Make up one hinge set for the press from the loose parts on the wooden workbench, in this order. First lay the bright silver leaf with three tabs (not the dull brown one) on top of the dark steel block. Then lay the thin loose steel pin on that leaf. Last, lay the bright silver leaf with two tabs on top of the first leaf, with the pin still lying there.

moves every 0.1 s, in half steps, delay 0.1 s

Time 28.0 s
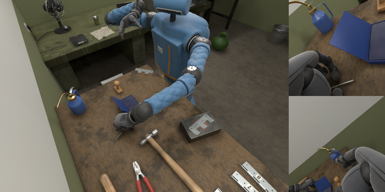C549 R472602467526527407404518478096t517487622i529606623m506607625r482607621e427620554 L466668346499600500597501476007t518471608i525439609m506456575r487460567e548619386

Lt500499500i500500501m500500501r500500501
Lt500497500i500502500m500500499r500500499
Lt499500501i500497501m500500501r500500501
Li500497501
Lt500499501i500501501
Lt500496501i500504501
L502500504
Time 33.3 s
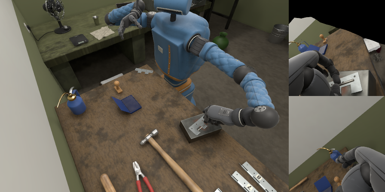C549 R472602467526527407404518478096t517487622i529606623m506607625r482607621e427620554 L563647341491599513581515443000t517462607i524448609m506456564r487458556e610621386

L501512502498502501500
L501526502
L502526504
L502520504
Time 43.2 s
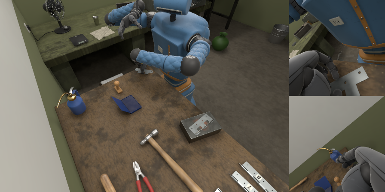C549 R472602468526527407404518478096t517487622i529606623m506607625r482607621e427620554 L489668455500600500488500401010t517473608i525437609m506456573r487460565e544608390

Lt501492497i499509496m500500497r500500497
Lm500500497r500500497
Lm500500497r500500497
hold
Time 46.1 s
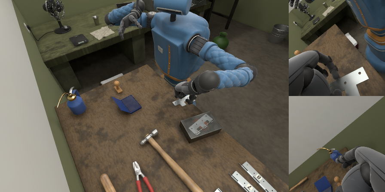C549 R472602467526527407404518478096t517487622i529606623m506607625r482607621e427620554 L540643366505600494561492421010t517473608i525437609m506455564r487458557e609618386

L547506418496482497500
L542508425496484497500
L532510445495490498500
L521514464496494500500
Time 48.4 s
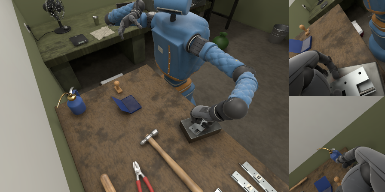C549 R472602467526527407404518478096t517487622i529606623m506607625r482607621e427620554 L554654342507599492573489432010t517473608i525437609m506455564r487458557e609621386

L501498502
hold
hold
hold
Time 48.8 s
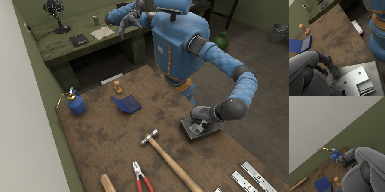C549 R472602467526527407404518478096t517487622i529606623m506607625r482607621e427620554 L554654342507599492573490432010t517473608i525437609m506455564r487458557e609621386

Lt501496498i500504498
Lt500500499i500501500
Lt500501500i500499500
Lt500502500i500498500
Lt500503501i500497500
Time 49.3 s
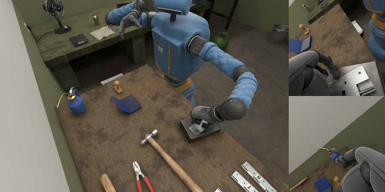C549 R472602467526527407404518478096t517487622i529606623m506607625r482607621e427620554 L554654342507599492573490432011t517473608i525437609m506455564r487458557e609621386

Lt500503500i500495500m500501504r500501504
Lm500500506r500502506
Lm500500506r500502506
L500490504t501500500m500500506r500500505
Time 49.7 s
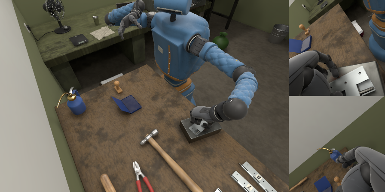C549 R472602467526527407404518478096t517487622i529606623m506607625r482607621e427620554 L554654342507599492573490432017t517477608i526432609m506456568r487460562e609621386

L500480504m500500505r500500504
L502466504494500501500m500500504
L503452505488500502500
L502444508480500504500
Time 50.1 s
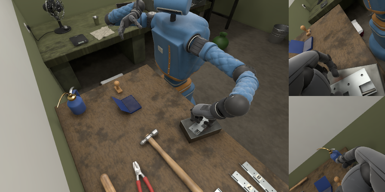C549 R472602467526527407404518478096t517487622i529606623m506607625r482607621e427620554 L554649342507599489573488433017t517477608i526431609m506456574r487460566e608620386

L503442510471500504500
L506442511467500506500
L507446512465500507500
L508450511465500507500
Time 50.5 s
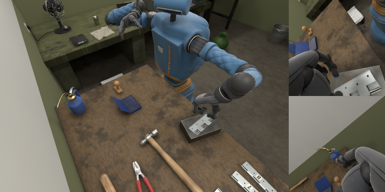C549 R472602467526527407404518478096t517487622i529606623m506607625r482607621e427620554 L555637343502595467574476437017t517477608i526431609m506456575r487460566e613621388

L509450513465500507500
L512452514465500507500
L515454515465500507500
L522460520465500507500
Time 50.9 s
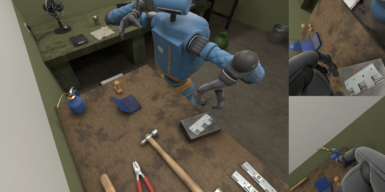C549 R472602467526527407404518478096t517487622i529606623m506607625r482607621e427620554 L557625344497580440576463446017t517477608i526431609m506456575r487460566e620625391

L532468526467500506500
L538482529469500505500
L540500528475500504500
L529506521483500502500
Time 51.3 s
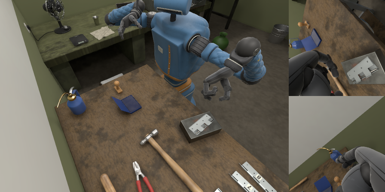C549 R472602467526527407404518478096t517487622i529606623m506607625r482607621e427620554 L564621349494565425578456455017t517477608i526431609m506456575r487460566e626630395

L513502511
hold
hold
hold
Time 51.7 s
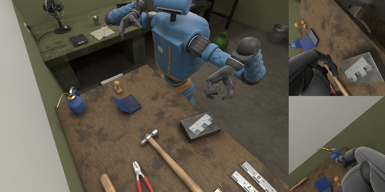C549 R472602467526527407404518478096t517487622i529606623m506607625r482607621e427620554 L567622350493561421578454457017t518477608i526431609m506456575r487460566e630635398

hold
hold
hold
hold
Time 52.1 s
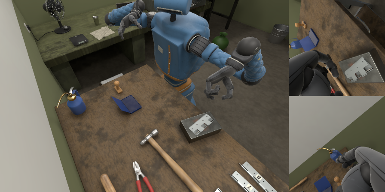C549 R472602467526527407404518478096t517487622i529606623m506607625r482607621e427620554 L567622350493562422578454457017t518477608i526431609m506456575r487460566e630635398

hold
hold
hold
hold
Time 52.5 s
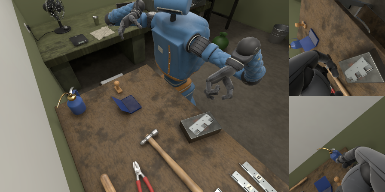C549 R472602467526527407404518478096t517487622i529606623m506607625r482607621e427620554 L567622350493562422578454457017t518477608i526431609m506456575r487460566e630635398

done
